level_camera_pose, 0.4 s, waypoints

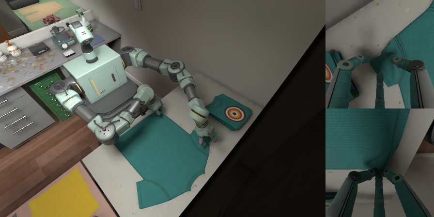R -72 867 668, 24 95 22, -25 -16 95, 0, tips 0 -12 146, 3 3 148, -6 1 149. L 198 842 445, 30 95 -3, -56 15 -82, 50, tips 0 33 147, 29 -16 147, -29 -16 147. Base. Camera 901, -4 78 62, 100 6 0
R482717417524595522475484595000t500500500i500500500m500500500 L550711361530595497444515418050t500500500i500500500m500500500 B500500500

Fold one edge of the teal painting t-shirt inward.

R482717417524595522475484595051t500530478i461476458m541479457 L549711365530595504466515407060t500505499i504498500m495497499
